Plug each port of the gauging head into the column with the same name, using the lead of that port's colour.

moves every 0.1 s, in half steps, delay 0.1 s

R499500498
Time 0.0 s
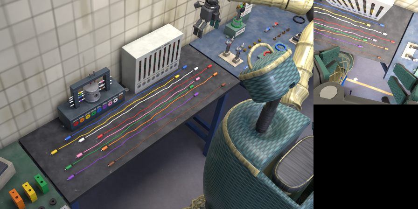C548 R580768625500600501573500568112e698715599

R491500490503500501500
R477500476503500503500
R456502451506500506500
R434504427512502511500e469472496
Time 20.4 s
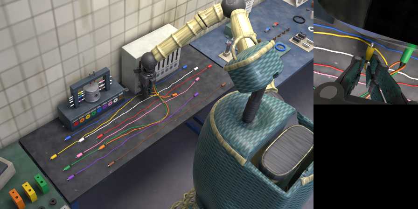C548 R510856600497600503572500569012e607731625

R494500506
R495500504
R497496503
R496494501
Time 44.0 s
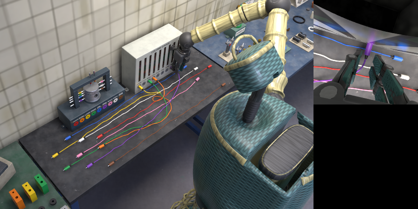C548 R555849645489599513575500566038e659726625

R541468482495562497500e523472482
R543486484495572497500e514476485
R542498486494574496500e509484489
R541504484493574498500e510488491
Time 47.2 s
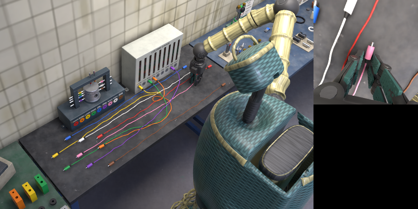C548 R582865637502600503581500441021e669727623

hold
hold
hold
hold
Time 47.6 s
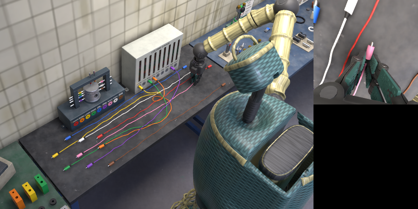C548 R582865637502600503581500441012e669727623

hold
R501486497
R497466497500498500500
R482440491500484500500e512476485
R467424483499468498500e506472485
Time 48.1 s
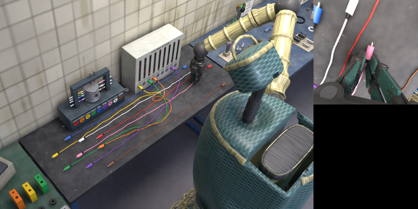C548 R582864637502600503581500441012e670725622

R448434475499450498500e485476492
R435454469500436500500e465482501
R430476466500432500500e452490508
R429486469500430500500e447496511
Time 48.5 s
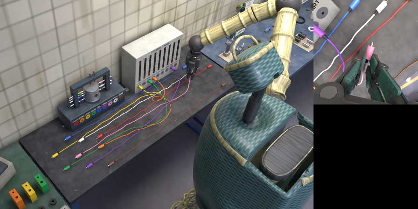C548 R574850633502600503595500467012e667720620

R430494468501430502500e445502512
R430496468499432503500e445504512
R434500471499438503500e447508511
R437504476501442502500e449510511
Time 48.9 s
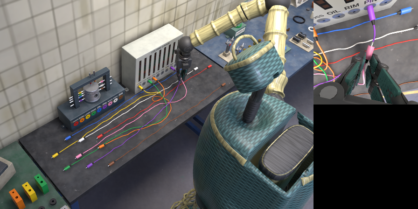C548 R556847625500600504596499526012e654719622

R443510481501450502500e451514512
R449516487498458501500
R458524495498468501500
R467528502501480502500
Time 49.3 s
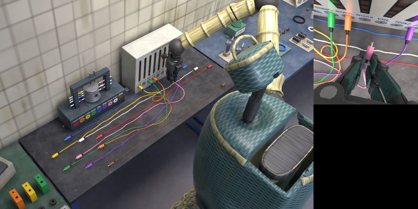C548 R544849621498600503579500561012e643722625

R480524504501490502500
R491516505
R497508503
hold
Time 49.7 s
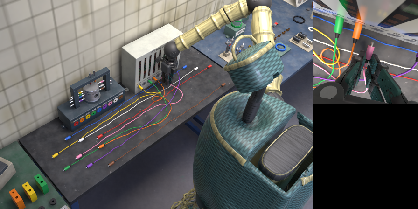C548 R539854622497600503573500569012e637724626

hold
hold
hold
hold
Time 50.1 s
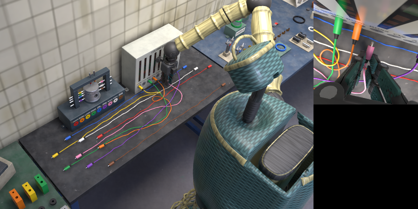C548 R539855622497600503573500568012e636725626

hold
R490498509499500498500
R481498519e487510504
R481500519
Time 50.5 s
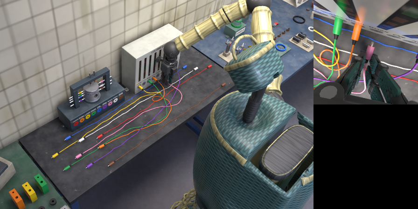C548 R538855623498600503573500568012e636725626

R489502512
R490498509
R490496508
R490496509506498506500
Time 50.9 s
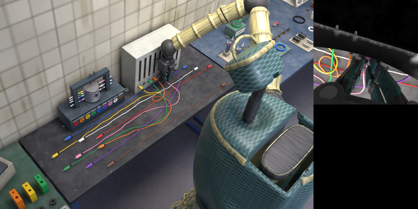C548 R535855626498600502573500568012e633726627

R489496512515498512500
R487494513516500516500
R485492513515502514500e509488495
R487492513512500511500
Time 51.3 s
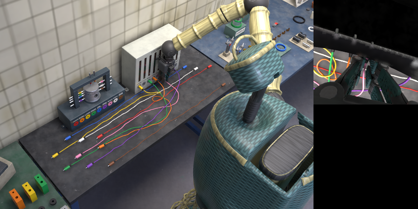C548 R534855627493599508572500569012e633725626

hold
hold
R496490506
R498490501503500503510
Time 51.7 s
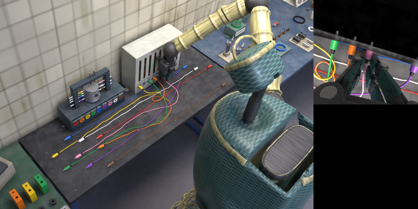C548 R533855627490599511573500569012e634724626

R500490500
hold
hold
R499498498
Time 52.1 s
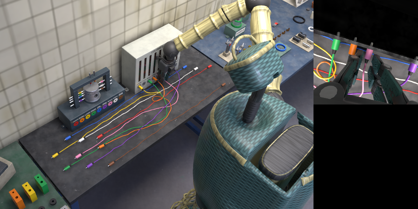C548 R533854627489599512572500569022e635724626

R503484497501502502500
R511466496501506502520
R530454507496526501500e550484492
R545452521491548505500e569490492
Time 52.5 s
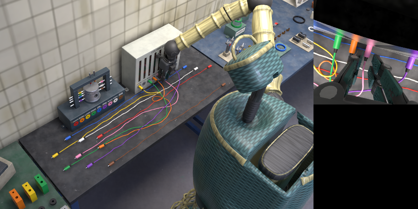C548 R534851627488599513574500567024e638721625

R552470536488562508500e576498494
R554488543489570510500e572508495
R554500548491572511500e568512496
R554504548492572513500e566512495
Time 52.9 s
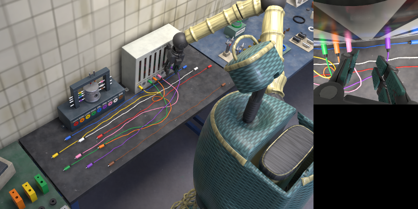C548 R544844633488599510593508536042e653721623

R554506548494570513500e559510493
R554508549496570514500e558512491
R551512546500568513500e552510491
R548514543502564512500e542510492
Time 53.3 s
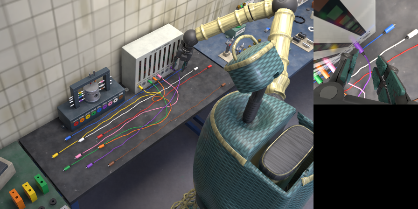C548 R557845645483598513595520475042e668724622

R540518537502554512500
R534524533503546509500
R527532525504536507500
R520534516503526503500
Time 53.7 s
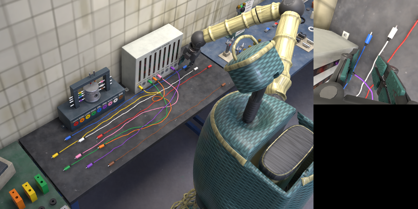C548 R567849654481596521574528439042e675726621

R511530507501512502500e498514507
R503522503e500514506
R500510500e499508504
hold
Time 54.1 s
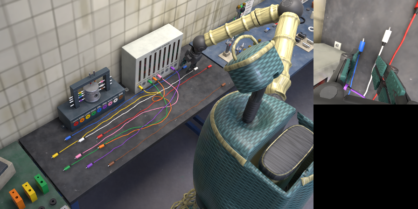C548 R570856657481595524566531431042e675729622

hold
hold
R485502513496500501479
R473506526494500502500
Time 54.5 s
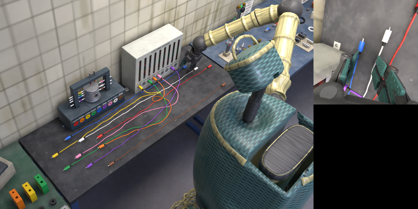C548 R570856657481595525566531431042e675729622

R478514522496500501500
R489520510
R495522504
R497522503
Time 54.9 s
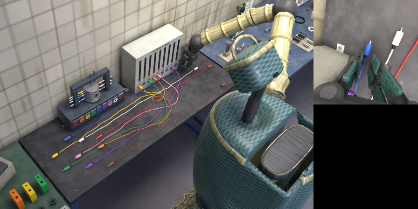C548 R565859661481596522565529430021e669731625

R495520504e494514506
R497518503498500501500
R501512497494500496500
R506506492488500489500
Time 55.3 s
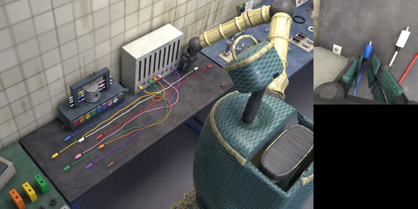C548 R565864662480596521565529430021e667733626

R507506489485500486500
R509508489485500486500
R508506491491500490500
hold
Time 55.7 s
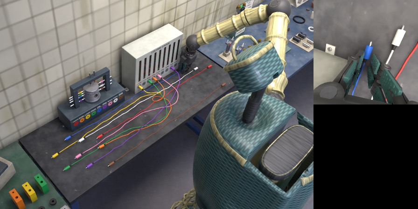C548 R566865660489599512567516428020e663733627

hold
hold
R501502497500500500479
hold
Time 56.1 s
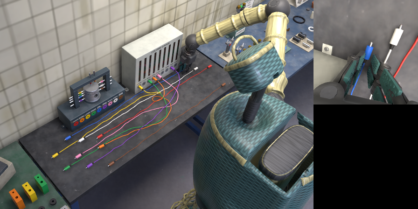C548 R566865660491599510568514428020e662733627

hold
hold
hold
hold
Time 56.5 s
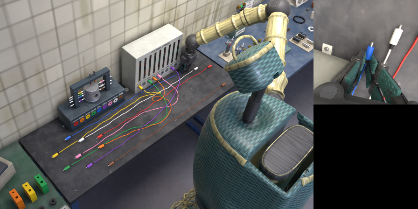C548 R566865660490599511568514428012e662733627

R506486492497500497500
R511466484494496494500
R511438465491482490500e527482487
R507424445489464487500e527478485
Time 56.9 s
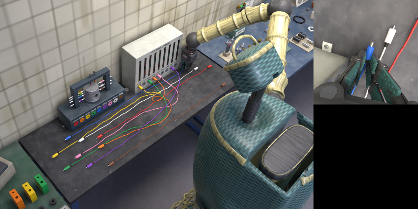C548 R568860658493599507570510430012e664731626

R490434438491444486500e507478489
R474456439494430489500e486484496
R465476444498426494500e477490501
R462486447499424498500e474494504
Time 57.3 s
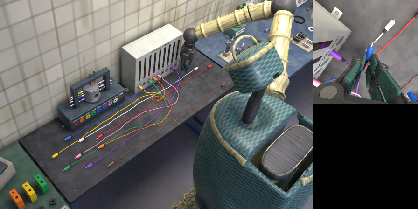C548 R565848645500600502594501466012e666727624

R461492452500424500500e472498505
R459496452502424499500e471504508
R458498455502428499500
R461502458501434502500
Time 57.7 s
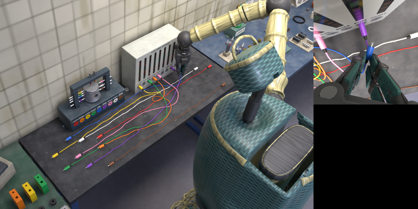C548 R557847634500600503597499523012e660726625

R464508468499442503500
R467514475501450502500e472512509
R468524485500460500500e470518512
R473528494500472500500
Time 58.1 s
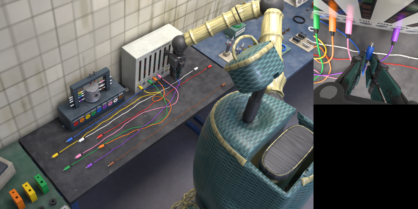C548 R549849628499600503579499561012e653727626

R480526502501486502500
R489520506501496502500
hold
hold
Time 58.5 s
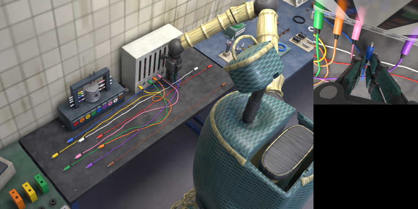C548 R545854628498600503573500568012e647730628

hold
R490500508
R481502519500498500500
R483502518
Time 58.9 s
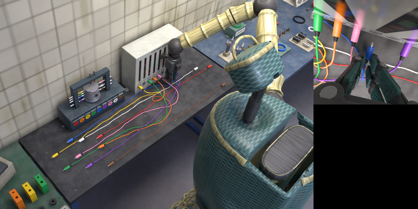C548 R544854630498600503573500568012e646730628

R487500513
R490498508
R490496508503500503500
R490496509507500508500e508500499
